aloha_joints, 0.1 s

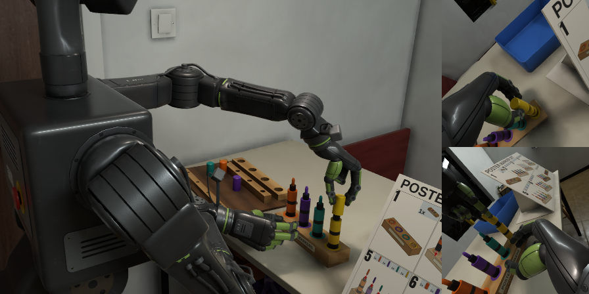R joints 32 -8 -74 76 131 107 -9, 505 34 844, 96 8 -28, 8 -100 0, 33, tips 15 23 124, 24 70 125, 6 71 125, -10 40 66, -22 39 59. L joints 89 11 -94 71 71 -60 52, 594 -38 918, -13 -9 -99, -96 27 10, 17, tips 16 -31 124, 24 -63 125, 6 -63 125, -10 -42 56, -22 -42 51. Torso joints 390. Base. Camera -148 -699 1405, 50 79 -36, 85 -53 2
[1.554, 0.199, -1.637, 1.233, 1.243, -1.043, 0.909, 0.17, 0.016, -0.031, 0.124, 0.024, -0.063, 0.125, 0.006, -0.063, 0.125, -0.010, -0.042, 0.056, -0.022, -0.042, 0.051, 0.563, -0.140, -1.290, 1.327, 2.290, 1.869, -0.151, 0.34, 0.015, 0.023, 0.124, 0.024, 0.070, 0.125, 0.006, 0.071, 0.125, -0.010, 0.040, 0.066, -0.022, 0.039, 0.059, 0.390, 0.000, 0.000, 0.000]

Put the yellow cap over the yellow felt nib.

[1.561, 0.201, -1.658, 1.272, 1.189, -1.045, 0.958, 0.02, 0.017, -0.049, 0.118, 0.022, -0.053, 0.122, 0.006, -0.053, 0.121, -0.011, -0.042, 0.056, -0.021, -0.041, 0.051, 0.562, -0.140, -1.290, 1.327, 2.290, 1.869, -0.151, 0.34, 0.015, 0.023, 0.124, 0.024, 0.071, 0.125, 0.006, 0.071, 0.125, -0.010, 0.040, 0.065, -0.022, 0.039, 0.060, 0.391, 0.000, 0.000, 0.000]
